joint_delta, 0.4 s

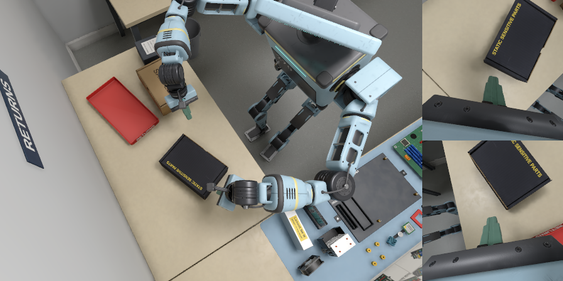R joints 132 32 -106 87 117 -66 -35, 563 -101 985, 1 38 -93, 99 -11 -3, 0. L joints 103 36 -62 75 84 -87 -23, 640 215 969, 17 -33 -93, -86 -51 3, 0. Torso joints 406. Base. Camera 768 333 1958, -21 -28 -94, -81 59 0

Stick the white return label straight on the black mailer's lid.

R499500500497501499497500 L500498499498499501500500 B487520455
